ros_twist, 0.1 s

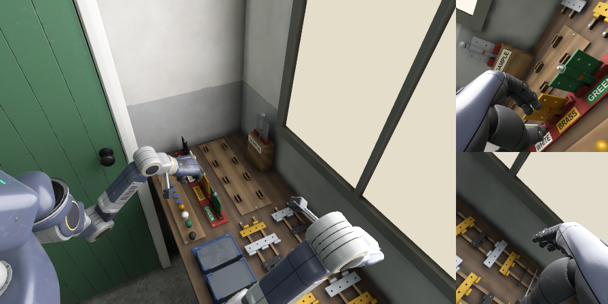R 572 -202 1175, 1 0 -100, 100 0 1, 96, tips 15 -12 123, 21 106 124, 4 106 125, -13 107 122, -28 104 102. L 466 335 1015, 14 34 -93, -98 21 -7, 21, tips 15 -29 124, 24 -65 125, 7 -65 125, -10 -40 66, -22 -39 60. Base. Camera 202 -310 1749, 42 63 -66, 83 -55 0

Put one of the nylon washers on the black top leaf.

right_twist: {linear: {x: 0.050, y: 0.013, z: -0.023}, angular: {x: -0.01, y: 0.06, z: 0.00}}
right_gripper: {position: 0.096}
right_thumb: {thumb_x: 0.000, thumb_y: 0.000, thumb_z: 0.000}
right_index: {index_x: 0.000, index_y: 0.000, index_z: 0.000}
right_middle: {middle_x: 0.000, middle_y: 0.000, middle_z: 0.000}
right_ring: {ring_x: 0.000, ring_y: 0.000, ring_z: 0.000}
right_little: {little_x: 0.000, little_y: 0.000, little_z: 0.000}
left_twist: {linear: {x: 0.045, y: 0.007, z: -0.023}, angular: {x: -0.01, y: 0.06, z: 0.00}}
left_gripper: {position: 0.020}
left_thumb: {thumb_x: 0.000, thumb_y: 0.000, thumb_z: 0.000}
left_index: {index_x: 0.000, index_y: 0.000, index_z: 0.000}
left_middle: {middle_x: 0.000, middle_y: 0.000, middle_z: 0.000}
left_ring: {ring_x: 0.000, ring_y: 0.000, ring_z: 0.000}
left_little: {little_x: 0.000, little_y: 0.000, little_z: 0.000}
cmd_vel: {linear: {x: 0.015, y: 0.004}, angular: {z: 0.00}}
